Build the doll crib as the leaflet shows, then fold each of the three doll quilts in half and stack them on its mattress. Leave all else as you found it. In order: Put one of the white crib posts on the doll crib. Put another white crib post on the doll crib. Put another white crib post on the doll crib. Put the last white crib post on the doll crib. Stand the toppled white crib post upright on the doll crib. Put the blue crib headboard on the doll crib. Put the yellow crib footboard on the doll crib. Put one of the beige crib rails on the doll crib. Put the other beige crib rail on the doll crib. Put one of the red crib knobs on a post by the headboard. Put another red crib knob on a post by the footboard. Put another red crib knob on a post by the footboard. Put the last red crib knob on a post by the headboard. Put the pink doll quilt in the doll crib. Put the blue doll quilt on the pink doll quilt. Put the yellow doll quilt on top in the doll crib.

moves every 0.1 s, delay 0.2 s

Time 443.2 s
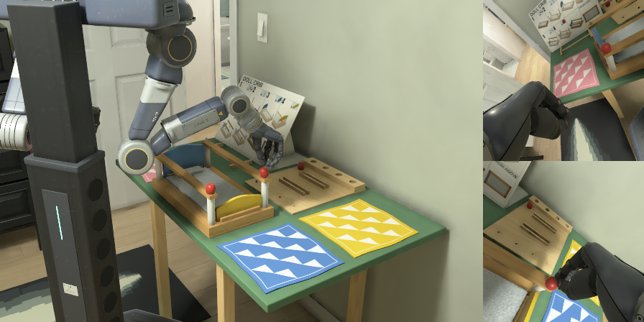C523 R517647596500600500585500553000t513540623i522549625m504551625r487552622l473553610e429626558 L374644648500600500434500425000t513458623i522452625m503450625r487449621l472447609e353609556

Rt501498500i499503499
Rt501500500
hold
Li500498500
Ri500499500
hold
R500501500
R500502500t500501500 Li501498500
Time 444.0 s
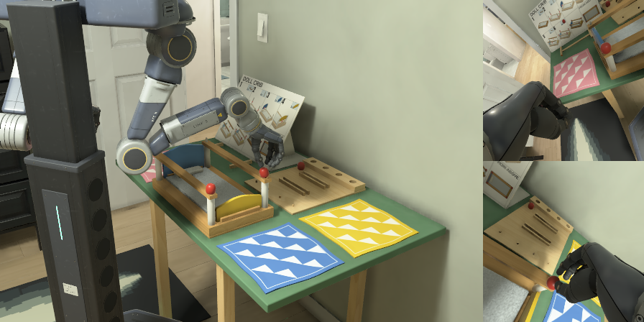C523 R517648596500600501584500554009t515535624i521559625m504558625r487559622l473560610e428625557 L374644648500600500434500425000t513458623i522451625m503450625r487449621l472447609e353609556

R500502500
R499502500 Li501497500
R499502500
R500502499
R500503499
